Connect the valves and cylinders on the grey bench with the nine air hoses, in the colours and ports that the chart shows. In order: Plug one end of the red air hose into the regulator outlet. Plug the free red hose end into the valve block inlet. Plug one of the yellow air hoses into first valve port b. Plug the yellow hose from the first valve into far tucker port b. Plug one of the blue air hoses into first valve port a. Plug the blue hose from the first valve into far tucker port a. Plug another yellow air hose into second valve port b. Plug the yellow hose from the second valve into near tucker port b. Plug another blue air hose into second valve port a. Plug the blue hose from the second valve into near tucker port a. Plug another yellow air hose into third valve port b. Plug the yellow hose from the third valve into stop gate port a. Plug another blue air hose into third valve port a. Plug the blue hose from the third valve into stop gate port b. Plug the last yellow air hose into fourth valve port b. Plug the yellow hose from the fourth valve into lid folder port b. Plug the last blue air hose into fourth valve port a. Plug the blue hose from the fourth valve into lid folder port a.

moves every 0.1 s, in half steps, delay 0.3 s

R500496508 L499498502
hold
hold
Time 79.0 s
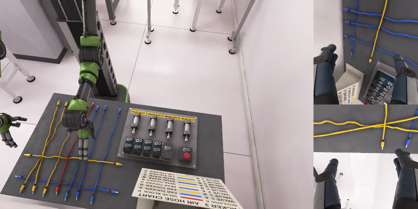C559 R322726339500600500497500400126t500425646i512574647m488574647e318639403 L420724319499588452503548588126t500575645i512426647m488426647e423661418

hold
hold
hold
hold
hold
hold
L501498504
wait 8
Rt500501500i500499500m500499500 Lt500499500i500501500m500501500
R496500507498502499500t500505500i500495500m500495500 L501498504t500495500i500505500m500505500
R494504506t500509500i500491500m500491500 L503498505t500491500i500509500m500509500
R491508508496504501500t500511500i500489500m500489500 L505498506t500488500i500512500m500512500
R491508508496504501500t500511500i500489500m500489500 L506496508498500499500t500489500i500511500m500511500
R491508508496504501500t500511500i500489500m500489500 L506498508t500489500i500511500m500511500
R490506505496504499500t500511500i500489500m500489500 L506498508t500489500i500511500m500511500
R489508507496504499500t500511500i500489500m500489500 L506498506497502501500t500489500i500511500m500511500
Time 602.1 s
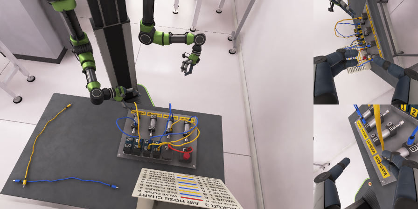C559 R477735399580559490460540417073t500454646i512545647m488544647e394693470 L553722446448537423540590516031t500524629i512476630m488476630e492693505

hold
hold
hold
hold
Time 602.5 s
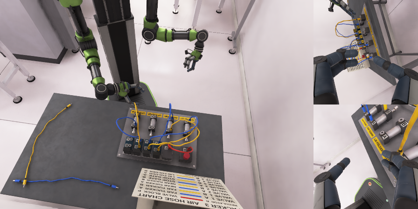C559 R478735403580559490461540417073t500454646i512545647m488544647e396693472 L555722450448538424540590517031t500524629i512476630m488476630e493693508

hold
hold
hold
hold
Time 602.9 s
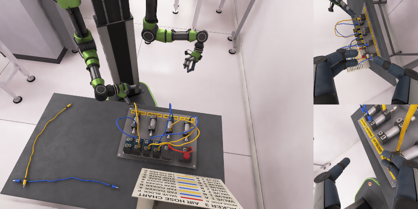C559 R479735403580559490461540417073t500454646i512545647m488544647e396693472 L555722449448538424540590517031t500524629i512476630m488476630e494693508

R492500498502502501500t500507491i500492490m500495494
R486502498503504503500t500511485i500488485m500491488
R480502496503506503500t500512485i500488485m500489485
R475504494505508506500t500511490i500490491m500490489
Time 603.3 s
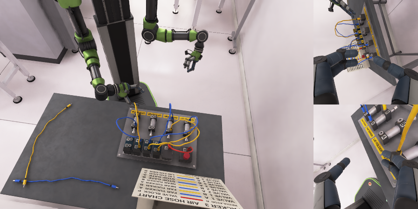C559 R479735402580559490461540417073t500454646i512544647m488544647e396693472 L555722449448538424540590517031t500524629i512476630m488476630e494693508

R458506487508512509500t500511496i500491497m500490494
R440510479513518512500t500502498i500499499m500500499
R408516467517528518500t500508497i500494498m500494498
R381520459524538522500t500501499i500499499m500499499
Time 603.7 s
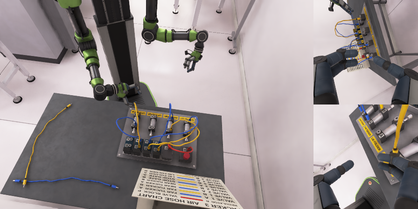C559 R476736401579561489457541420044t500469630i512529631m488531632e396693474 L555722449448538424540590517031t500524629i512476630m488476630e494693508

R360522452527544527500t500508498i500494499m500494498
R350520451529546528500t500500501i500499501m500497500
R344518456530548530500t500503500i500498500m500497500
R343516459530548530500t500498502i500501501m500499501
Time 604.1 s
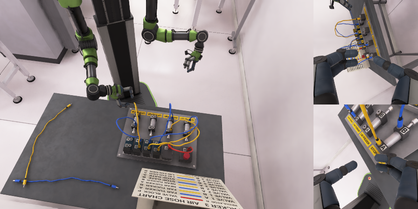C559 R461739396570569484441544432033t500475628i512525630m488526630e398692477 L555722449448538424540590517031t500524629i512476630m488476630e494693508

R341512467530548530500
R340508475529548528500
R337504485527550527500
R336500495527552527500
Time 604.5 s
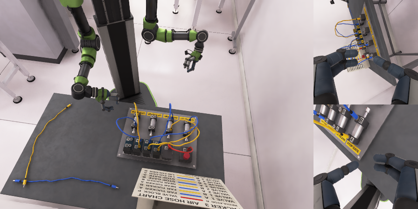C559 R436742388554582481420542457029t500477629i512523630m488523630e402692476 L555722449448538424540590517031t500524629i512476630m488476630e494693508

R336496508525552527500
R337494518525554527500
R339492527523554526500
R339492533524554524500
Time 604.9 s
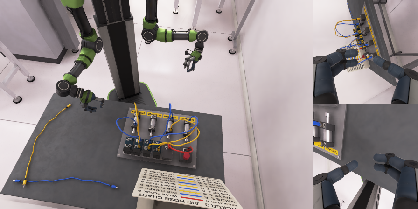C559 R410743385536591482407534487031t500476630i512524630m488523631e404693473 L555722449448538424540590517031t500524629i512476630m488476630e494693508

R341492538522554524500
R342494543522556524500
R345506546524558522500
R356522545525558520500
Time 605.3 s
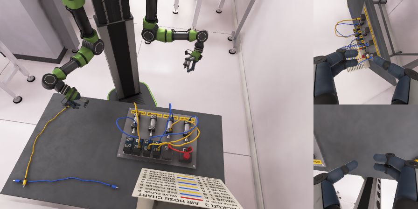C559 R384742389519597486404522519031t500476630i512524631m488523631e406693470 L555722449448538424540590517031t500524629i512476630m488476630e494693508

R392542538522550517500
R429552526517538514500
R466544515
hold
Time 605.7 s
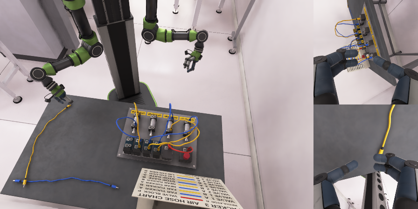C559 R359744396505600495414507550031t500476630i512524631m488523631e404693466 L555722449448538424540590517031t500524629i512476630m488476630e494693508

hold
hold
R499500502
hold
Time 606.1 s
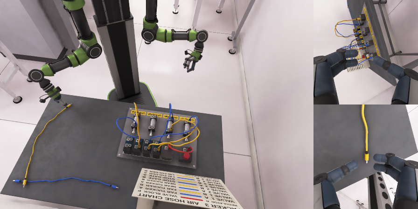C559 R353750399501600500421500561031t500476630i512524631m488523631e404693466 L555722449448538424540590517031t500524629i512476630m488476630e494693508

R499512504500504500500
R498534506500508500500
R498560506500512500500
R498578508500512500500
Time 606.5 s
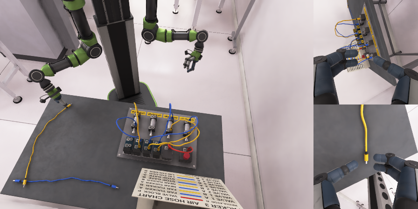C559 R353751399500600500421500561031t500476630i512524631m488523631e404693466 L555722449448538424540590517031t500524629i512476630m488476630e494693508

R498580506
R499568504
R499546502
R499526502
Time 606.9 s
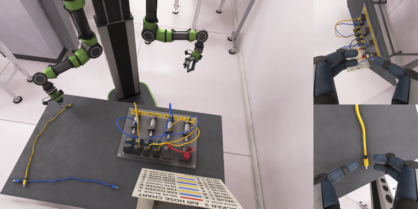C559 R353762400500600501425500566031t500476630i512524631m488523631e404693466 L555722449448538424540590517031t500524629i512476630m488476630e494693508

hold
hold
hold
hold
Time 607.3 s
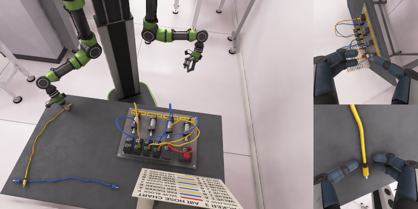C559 R353767400500600500425500566031t500476629i512524631m488523631e403693466 L555722449448538424540590517031t500524629i512476630m488476630e494693508

Rt500505500i500495500m500495500
hold
Ri500495500m500495500
Rt500504500i500495500m500495500
Rt500504501i500495500m500495500
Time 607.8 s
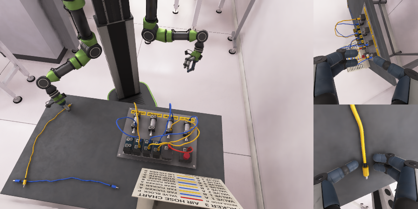C559 R353767400500600500425500566025t500479629i512521631m488520631e403693466 L555722449448538424540590517031t500524629i512476630m488476630e494693508

Rt500504501i500495500m500495500
Rt500504501i500495500m500495500
Rt500504500i500495500m500495500
Rt500505500i500495500m500495500
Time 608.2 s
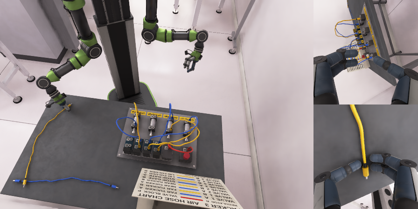C559 R353767400500600500425500566014t500484629i512515631m488515631e403693466 L555722449448538424540590517031t500524629i512476630m488476630e494693508

Rt500504500i500495500m500495500
Rt500499501i500495500m500500499
Ri500495500m500501500
Ri500494499
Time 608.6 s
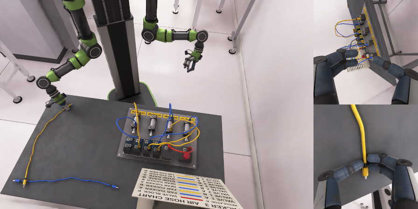C559 R353768400500600500425500566005t500488629i512510631m488511631e403693466 L555722449448538424540590517031t500524629i512476630m488476630e494693508

Ri500494499
Ri500494499
Ri500494499
R502500501t500506497i500495497m500495497
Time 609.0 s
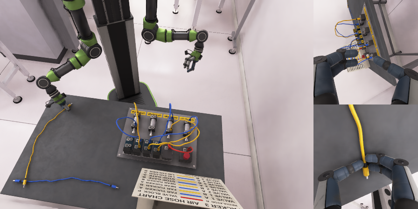C559 R352767400500600500425500566005t500487629i512506631m488512631e403693466 L555722449448538424540590517031t500524629i512476630m488476630e494693508

Rt500512493i500492494m500490495
R502496501t500516489i500488491m500487492
R499488502
R499476502t500515490m500489494
